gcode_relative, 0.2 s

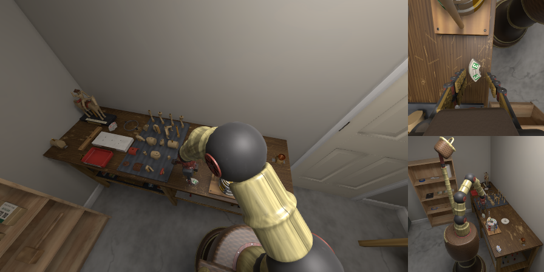R 355 379 918, -1 -1 -100, -99 -10 1, 53. Base. Head 16 52. Camera 49 219 1765, 59 16 -79, 27 -96 0

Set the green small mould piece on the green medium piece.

G91 G1 X-0.6 Y0.3 Z-5.0 A-0.1 B-0.1 C-0.3 S52.6
